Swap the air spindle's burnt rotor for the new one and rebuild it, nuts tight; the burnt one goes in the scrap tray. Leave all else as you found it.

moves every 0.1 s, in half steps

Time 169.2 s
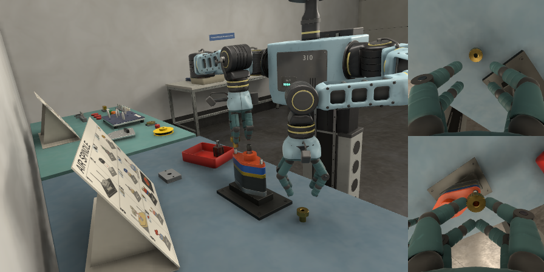C519 R523572448500600500496500600023t519481630i519520631m481506626r481492627e498524521 L553594408500600500402500519040t519528631i519472631m481472632r481528631e629537402

R498512503
R498512503e500500500
R500512503
R500512503
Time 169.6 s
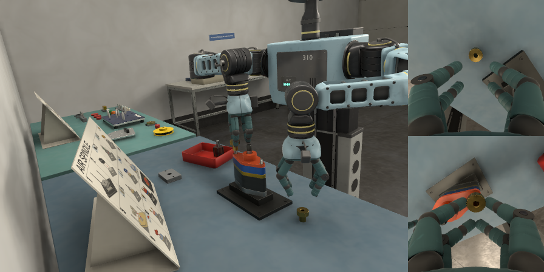C519 R522574448500600500496500600023t519481630i519520631m481506626r481492627e498524521 L553594408500600500402500519040t519528631i519472631m481472632r481528631e629536402

hold
hold
hold
hold
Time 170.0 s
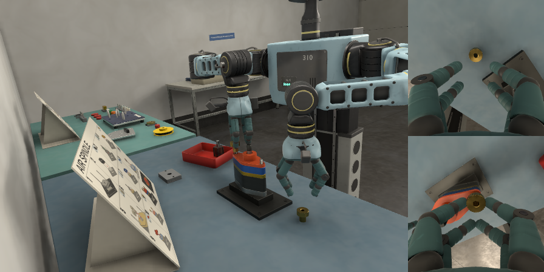C519 R522575448500600500496500600023t519481630i519520631m481506626r481492627e498525521 L553594408500600500402500519040t519528631i519472631m481472632r481528631e629536402

R500500497500546500500
R497500490500592500500
R493502485500626500500e511498486
R492502484500638500500e510496490
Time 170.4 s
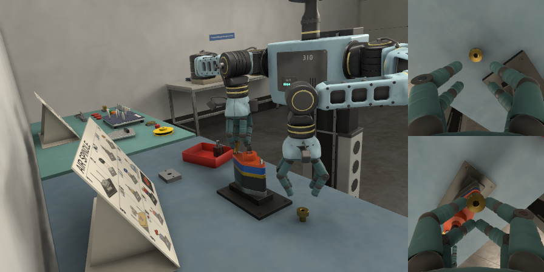C519 R522575446500600500535500594023t519481630i519519631m481506626r481492627e499525520 L553594408500600500402500519040t519528631i519472631m481472632r481528631e629536402

R488502486500642500500e509494492
R483500493499644502500e506498492
R481500496499644502500e504498495
R478500499499644502500e501498498
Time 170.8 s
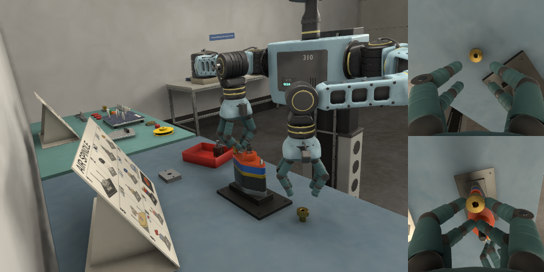C519 R519575443500600500596500528023t519480630i519519631m481506626r481492627e500524518 L553594408500600500402500519040t519528631i519472631m481472632r481528631e629536402

R479500505500644500500e500494500
R478500509500642500500
R481500513500642500500
R483500517500642500500
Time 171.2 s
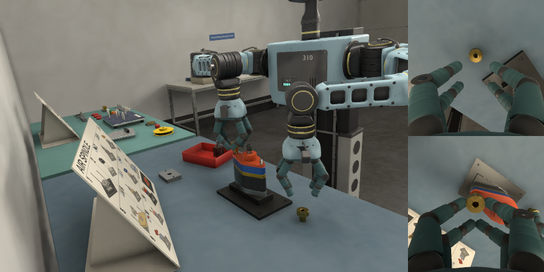C519 R516575444500600500585500448023t519480630i519519631m481506626r481492627e500523519 L553594408500600500402500519040t519528631i519472631m481472632r481528631e629536402

R486500522500644500500e489498514
R489500524500644500500e489494514
R493500527500644500500e489492514
R497500528500642500500e489492519
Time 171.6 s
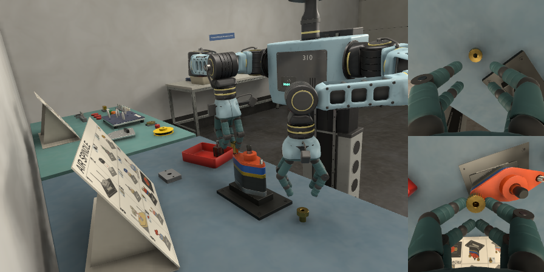C519 R513576447500600500518499402023t519481630i519519631m481506626r481492627e498522522 L553594408500600500402500519040t519528631i519472631m481472632r481528631e629536402

R503500527500642500500
R508500526500642500500
R512500524501642498500
R516500522501642498500e496492509
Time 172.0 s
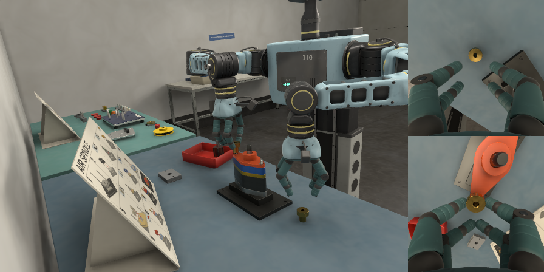C519 R514576450500600499440499420023t519481630i519519631m481506626r481492627e496522525 L553594408500600500402500519040t519528631i519472631m481472632r481528631e629536402

R519500519501644498500e498488506
R521500515500644500500e500486503
R523500509500644500500t500509498i499484494e503488500
R524500505500642500500
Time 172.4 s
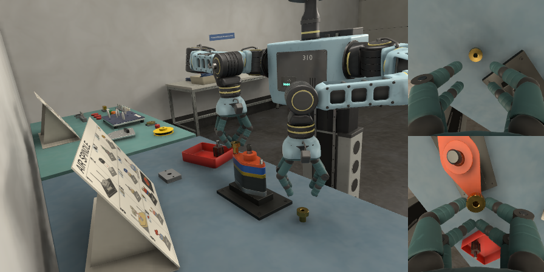C519 R517576452499600499400499490023t519481631i519519631m481506626r481492627e495519526 L553594408500600500402500519040t519528631i519472631m481472632r481528631e629536402

R522500501501642498500
R521500498501634498500t500507498i500488496m500499500
R514500498500596500500t500502499i500496499r500501500
R507500500500544500500t500499500i500501500m500501500r500499500
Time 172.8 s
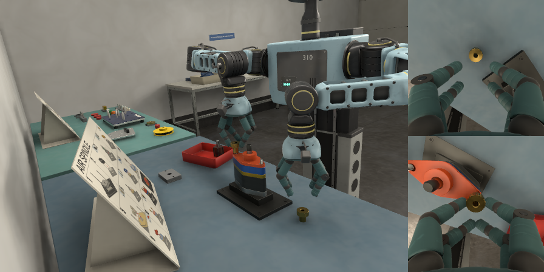C519 R520576451500600500417500555024t519480631i519520631m481507626r481492627e497518524 L553594408500600500402500519040t519528631i519472631m481472632r481528631e629536402

R499494504498488499500t500497500i500503500m500503500r500497500e500496500
R492488507498446499500i500503500m500503500r500497500
R485478507500406500500m500503500
R482472501500380500500t500505500i500496500m500508504r500494504
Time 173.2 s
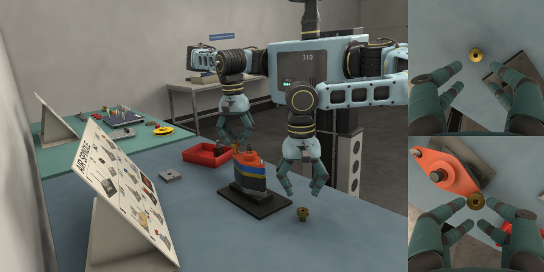C519 R519573452500600500403500525029t519477631i519523631m481510627r481489627e496518525 L553594408500600500402500519040t519528631i519472631m481472632r481528631e629536402

R482472494500364500500t500505500e504500495
R487478488500358500500t500505500m500505504e507498490
R495484484500354500500t500501500i500499500m500503502r500497501
R502492484500354500500t500503499i500495499m500496499r500505499
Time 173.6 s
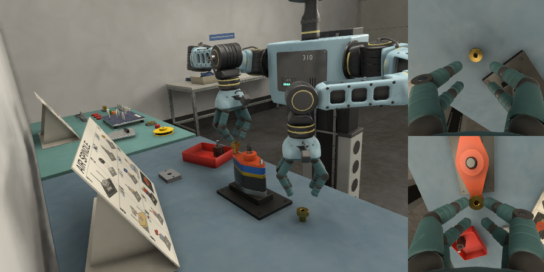C519 R517570450500600500410500456020t519483631i519519631m481516631r481484630e497518524 L553594408500600500402500519040t519528631i519472631m481472632r481528631e629536402

R504496488500354500500t500501500i500497500m500500501r500500501
R506498492499354502500t500503499i500495499m500495499r500504499e507510488
R504498498500354500500t500499501i500501501m500501501r500498501e504506495
R503498502500354500500t500500501i500501501
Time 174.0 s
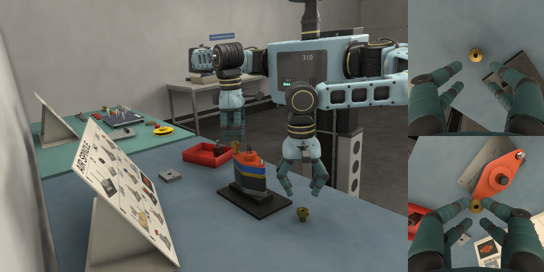C519 R518570448500600500484500401016t519484631i519515631m481514631r481486630e498520522 L553594408500600500402500519040t519528631i519472631m481472632r481528631e629536402

R502498504500354500500m500503501
R502498504498356499500m500502500e500510497
R500498503500356500500
R500498503500354500500
